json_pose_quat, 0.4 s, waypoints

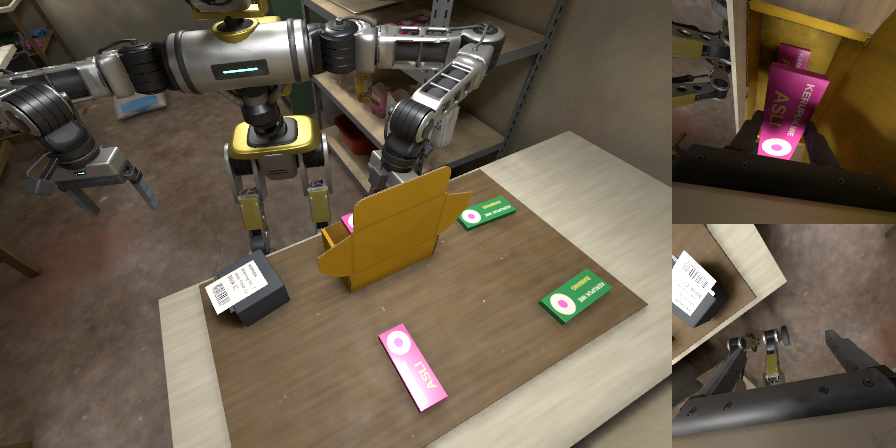R 345 -253 240, 0 0 -100, 0 -100 0, 110. L 363 264 157, 10 -24 -97, 94 35 1, 56. Base. Camera 809 164 662, -64 0 -77, 9 99 -7
{"right": {"position": [0.345, -0.253, 0.240], "rotation": [0.000, -1.000, 0.000, 0.000], "gripper": 0.110}, "left": {"position": [0.363, 0.264, 0.157], "rotation": [0.110, 0.567, 0.813, -0.072], "gripper": 0.056}, "base": [0.000, 0.000, 0.000]}

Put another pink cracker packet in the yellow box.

{"left": {"position": [0.364, 0.264, 0.106], "rotation": [0.106, 0.567, 0.813, -0.074], "gripper": 0.054}}
